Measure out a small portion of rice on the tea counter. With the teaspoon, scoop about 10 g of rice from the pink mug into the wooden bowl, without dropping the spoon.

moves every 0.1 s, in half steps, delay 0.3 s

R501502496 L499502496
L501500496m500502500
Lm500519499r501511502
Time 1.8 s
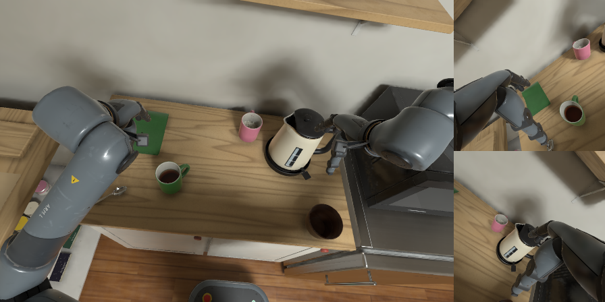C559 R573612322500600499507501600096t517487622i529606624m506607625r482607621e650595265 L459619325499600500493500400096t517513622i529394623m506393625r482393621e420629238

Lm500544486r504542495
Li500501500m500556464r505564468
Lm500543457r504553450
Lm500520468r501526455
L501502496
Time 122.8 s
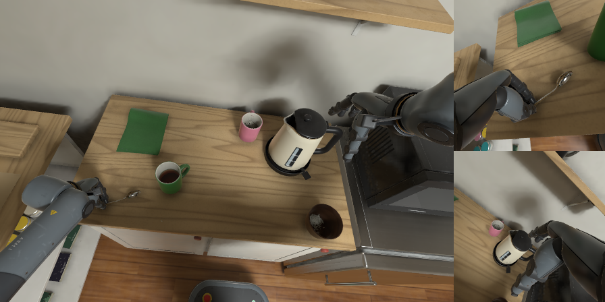C559 R573595321500600499507501600096t517487622i529606623m506607625r482607621e647585266 L423687305523593473525467409000t517463623i524447624m506449625r486457557e414605206

Lt500507500i501491500m500490500r500501504
Lt500506500i501491501r500501505
Lt500503500i501494501m500493500r500501505
L503500495m500495501r500501505
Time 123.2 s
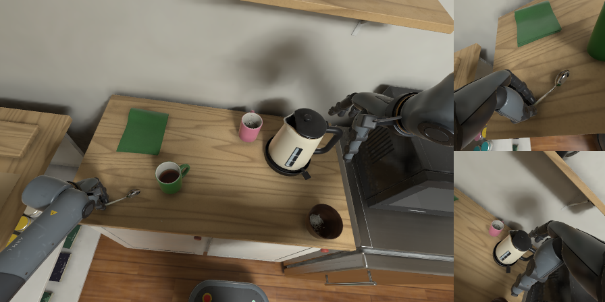C559 R573595321500600499507501600096t517487622i529606623m506607625r482607621e647585266 L423687305523593473525467409006t517467623i524443624m506444624r486457557e414605206

Lt500499500m500495501r500501505
Lt500502500i500497500m500493501r500501504
L503500495t500507500i501492500m500487501
L505498495m500486501
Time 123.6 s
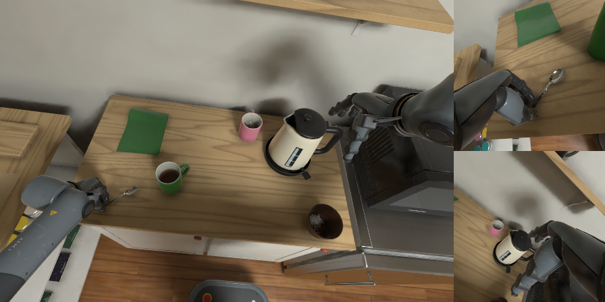C559 R574595321500600499507501600096t517487622i529606623m506607625r482607621e647585266 L423687305523593473525467409015t517470623i525437625m506439624r487459564e414605206

L505498495m500487501
L503498495i500499500
L503494495t500502500i500499500m500492501
L503490495t500503500i500497500m500493501
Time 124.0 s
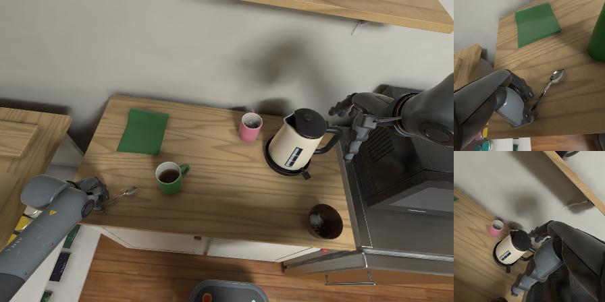C559 R574595321500600499507501600096t517487622i529606623m506607625r482607621e647585266 L423686305523593473525467409029t517476624i526430625m506430624r487460566e414605206

L505480495t500504500i500496500m500497500
L507470495t500504500i500496500m500502500
L507456495500500500500t500507500i501494500m500500499
L509442496t500504500i500497500m500501500
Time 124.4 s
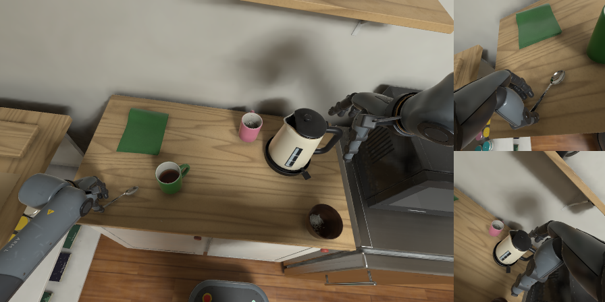C559 R573595321500600499507501600096t517487622i529606623m506607625r482607621e647585266 L423685305523593473525467409037t517478623i526428625m506421625r487460566e414605205

L513430495t500508500i501492500m500495500e497506517
L513420495t500503500i500498500m500499500e497512517
L513420495t500507500i501493500m500494500e495496525
L514426497t500502500i500499500m500499500e493484528
